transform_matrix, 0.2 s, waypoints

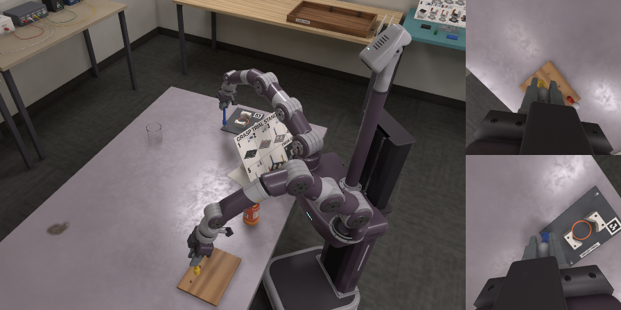R 266 -769 157, 10 -31 -95, -94 -33 1, 23. L 630 155 209, 36 -1 -93, -5 -100 0, 23. Base. Camera 723 888 1341, -22 -71 -67, -96 29 1
right matrix: 0.314 -0.945 0.096 0.266 -0.894 -0.328 -0.306 -0.769 0.321 0.010 -0.947 0.157; gripper: 0.023
left matrix: 0.932 -0.051 0.358 0.630 -0.049 -0.999 -0.014 0.155 0.358 -0.004 -0.934 0.209; gripper: 0.023
base: 0.000 0.000 0.000

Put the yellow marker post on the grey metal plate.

right matrix: 0.315 -0.945 0.091 0.259 -0.891 -0.328 -0.314 -0.767 0.327 0.018 -0.945 0.150; gripper: 0.000
left matrix: 0.933 -0.053 0.356 0.629 -0.051 -0.999 -0.015 0.156 0.357 -0.005 -0.934 0.210; gripper: 0.000
